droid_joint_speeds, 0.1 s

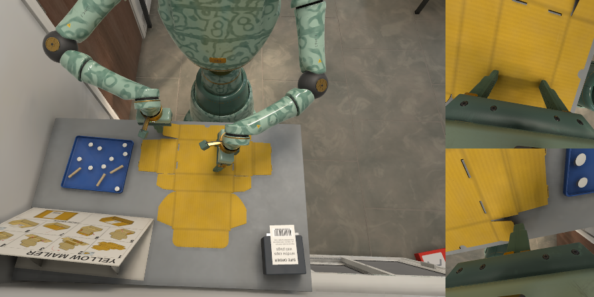R joints 67 47 -93 114 89 -93 97, 374 -199 41, 0 -2 -100, 3 -100 2, 0. L joints 51 17 -67 83 84 -89 -7, 460 17 17, 1 -31 -95, -100 -3 0, 86. Torso joints 361. Base. Camera 833 68 1029, -37 -3 -93, -6 100 -1

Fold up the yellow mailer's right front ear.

[-0.17, -0.07, -0.02, -0.20, -0.21, 0.18, -0.14, 1.00, 0.00, 0.01, 0.01, 0.00, 0.00, 0.01, -0.01, 0.21, 0.000, 0.000, 0.000, 0.00]
